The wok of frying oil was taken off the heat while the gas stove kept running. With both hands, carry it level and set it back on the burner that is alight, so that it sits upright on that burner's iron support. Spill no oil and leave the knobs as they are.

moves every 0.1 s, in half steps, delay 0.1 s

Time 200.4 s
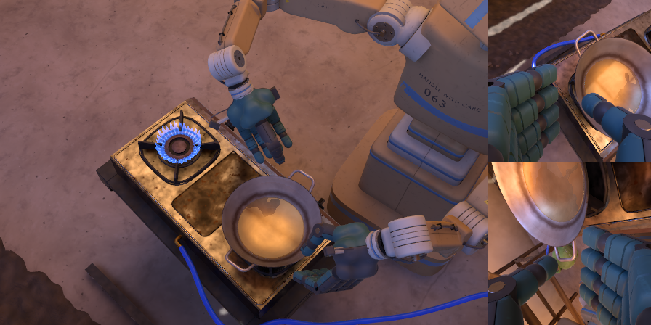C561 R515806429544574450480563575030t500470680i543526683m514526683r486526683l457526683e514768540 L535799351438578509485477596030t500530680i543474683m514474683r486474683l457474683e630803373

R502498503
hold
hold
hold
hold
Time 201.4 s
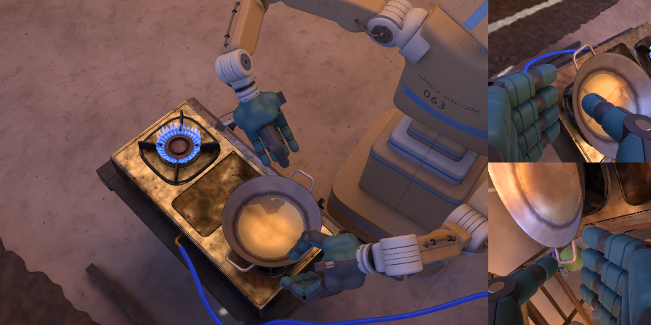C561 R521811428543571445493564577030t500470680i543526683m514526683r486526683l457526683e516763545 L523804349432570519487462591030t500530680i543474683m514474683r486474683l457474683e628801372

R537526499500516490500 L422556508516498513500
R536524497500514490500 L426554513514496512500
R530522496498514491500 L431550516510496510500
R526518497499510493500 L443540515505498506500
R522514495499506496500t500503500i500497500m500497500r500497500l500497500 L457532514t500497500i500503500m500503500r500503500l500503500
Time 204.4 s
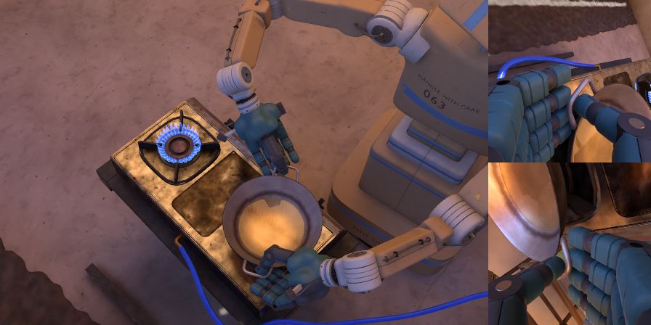C561 R516821429545573448481565574003t500480679i543509683m514509683r486509683l457509683e516781541 L512822351428568517462441571002t500519679i543491683m514491683r486491683l457491683e626807379

R444498503493472521500 L560496498520472489500
R443498499492472519500m500498499 L561498503521472491500i500501499
R442498495491472517500 L560498508521474494500r500502499
R443498489489472519500 L561498513522474495500
R444498483488472517500 L559498517523472497500
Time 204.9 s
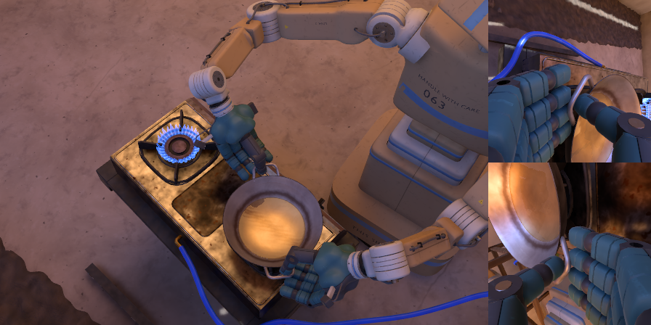C561 R500821427546576454452565559004t500480680i543510683m514510683r486510683l457510683e513791527 L528822352429569511443433547003t500519679i543491683m514491683r486491683l457491683e635819383

R444498478487472516500 L559498523523472497500i500502499
R446498474487474516500 L555498528523472500500
R449498471486474514500 L552498530524474501500
R454498468484474512500 L549500536522474503500
R460498465486476511500 L543500535521476504500
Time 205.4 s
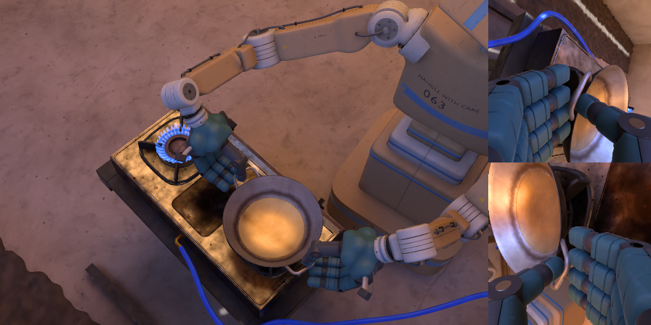C561 R486821419550575456433565535004t500479680i543510683m514510683r486510683l457510683e510795505 L542822360425566506435426516006t500521679i543490683m514490683r486490683l457490683e642831394

R470498472489482509500 L534498530517480505500
R484498482492488506500 L524498517511488501500
R492496493 L515498509507494499500
hold
hold
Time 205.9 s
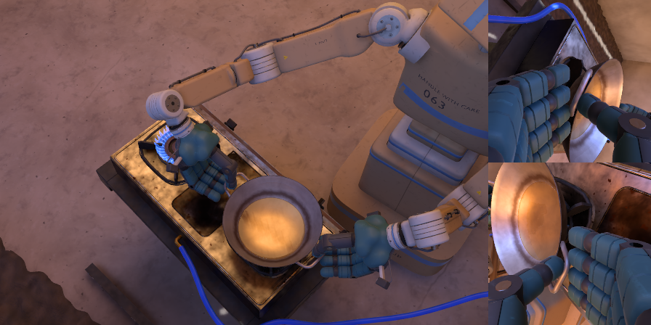C561 R481821414552574457427565523004t500479680i543509683m514509683r486509683l457509683e509793495 L546822365423564503436423503007t500522680i543490683m514490683r486490683l457490683e644835402

R501498502t500506498 Lt500494498r500502499
R501498502498500501500t500502499i500499500m500499500r500499500l500499500 Lt500497500i500501500m500501500r500501500l500501500
Rt500499500i500501500m500501500r500501500l500501500 Lt500501500i500499500m500499500r500499500l500499500
Rt500499500 Lt500501500
Rt500498500i500503500m500503500r500503500l500503500 Lt500501500i500498500m500498500r500498500l500498500
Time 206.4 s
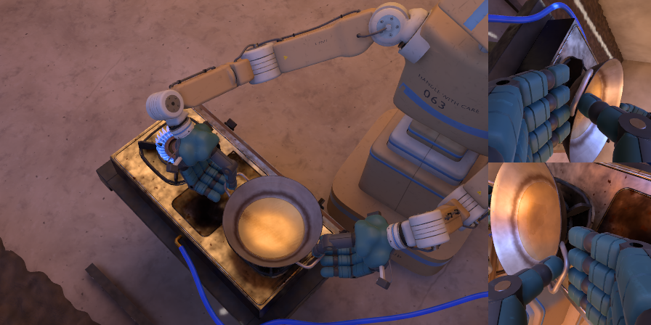C561 R481821414552574456427564523006t500478680i543510683m514510683r486510683l457510683e509794495 L547822365423564503436423503010t500524680i543489684m514489684r486489684l457489684e644835402

Rt500498500i500503500m500503500r500503500l500503500 Lt500502499i500497500m500497500r500497500l500497500
Rt500496500i500506500m500506500r500506500l500506500 Lt500504499i500494500m500494500r500494500l500494500
Rt500489499i500514500m500514500r500514500l500514500 Lt500510500i500486500m500486500r500486500l500486500
Rt500489500 Lt500511500
Rt500494500 Lt500508500
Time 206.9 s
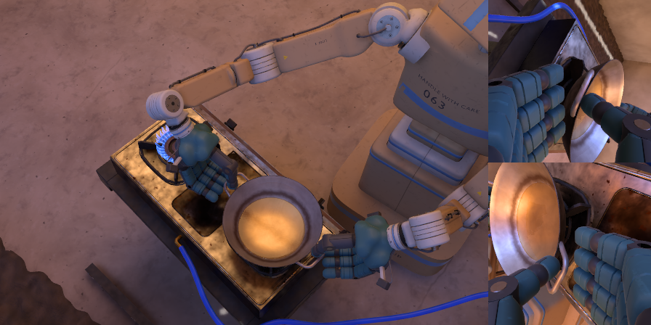C561 R481821414551574456427564523027t500470680i543522683m514522683r486522683l457522683e509794495 L547823365424564504436424503029t500532680i543477684m514477684r486477684l457477684e644835401

R504494502t500499501i500504501m500504501r500504501l500504501 Lt500501500
R505494503501506504500t500503501 L502496499501508504500t500497500
R507494505502514509500t500503500 L499496496505516509500t500495500
R509492508501518512500 L500498490508522514500
R510492510500520513500 L501498489508528517500t500497500
